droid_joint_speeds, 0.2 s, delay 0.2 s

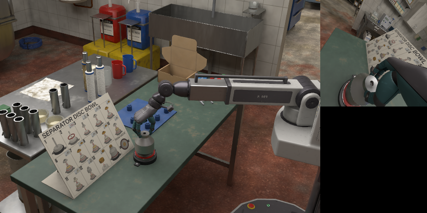R joints -24 92 142 16 -58 -27, 681 351 142, 0 0 -100, 68 73 1, 37, tips 15 17 122, 24 69 123, 7 69 123, -8 29 64, -16 31 56. Torso joints 678. Base. Camera 96 1568 1077, 33 -80 -51, -92 -39 1

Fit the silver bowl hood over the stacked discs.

[0.01, 0.00, -0.005, 0.01, 0.00, -0.02, 0.77, 0.000, 0.000, 0.000, 0.000, 0.000, 0.000, 0.000, 0.000, 0.000, 0.000, 0.000, 0.000, 0.000, 0.000, 0.000, 0.000, 0.000, 0.000, 0.00]
